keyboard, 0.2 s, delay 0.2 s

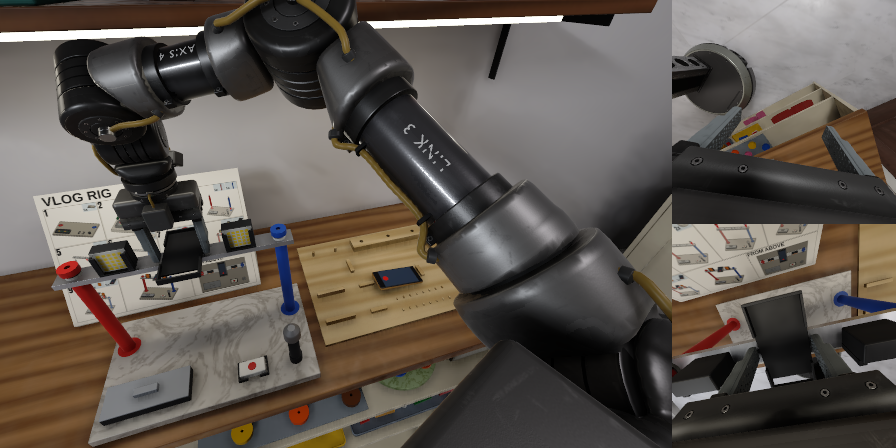R -272 365 391, 0 100 0, 96 0 29, 71. L -511 383 -103, 0 100 0, -91 0 42, 110. Base. Head -38 38. Camera 619, 0 62 78, 100 0 0

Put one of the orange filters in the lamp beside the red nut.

R> d2 r16 q1 l1 z9
